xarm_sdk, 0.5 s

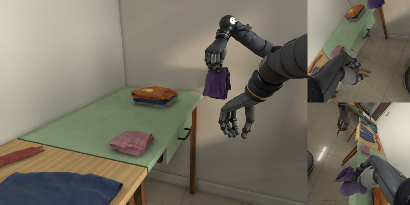R 535 -197 1022, 0 0 -100, 32 95 0, 3, tips 15 35 125, 21 53 126, 9 54 127, -13 48 122, -27 49 109. L 414 180 903, -7 4 -100, -86 51 8, 10, tips 15 -34 125, 21 -60 126, 4 -59 125, -13 -59 122, -28 -62 109. Base. Camera 404 823 1201, 38 -87 -31, -92 -39 -4
right.set_servo_cartesian([535.2, -196.9, 1021.9, 179.8, 0.0, 161.1])
right.set_gripper_position(31)
right.move_thumb(15.4, 35.0, 124.6)
right.move_index(21.1, 53.1, 126.3)
right.move_middle(8.7, 53.8, 127.0)
right.move_ring(-12.7, 47.8, 121.8)
right.move_little(-27.3, 49.2, 108.9)
left.set_servo_cartesian([414.5, 180.4, 902.9, 175.2, -0.1, -120.8])
left.set_gripper_position(89)
left.move_thumb(15.0, -34.3, 124.7)
left.move_index(21.3, -59.5, 125.5)
left.move_middle(3.7, -59.0, 125.5)
left.move_ring(-12.6, -59.5, 122.0)
left.move_little(-28.0, -62.3, 109.2)
base.move(0.0, 0.0, 0.0)

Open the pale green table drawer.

right.set_servo_cartesian([535.4, -196.8, 1022.7, 179.8, 0.0, 161.1])
right.set_gripper_position(0)
right.move_thumb(21.2, 78.9, 100.5)
right.move_index(18.7, 26.9, 113.2)
right.move_middle(4.9, 38.7, 118.6)
right.move_ring(-12.3, 47.1, 122.0)
right.move_little(-27.3, 49.1, 108.9)
left.set_servo_cartesian([414.8, 180.4, 894.1, 175.2, -0.2, -120.8])
left.move_index(21.3, -59.6, 125.5)
left.move_middle(4.1, -59.8, 125.6)
base.move(-0.2, 0.0, 0.0)
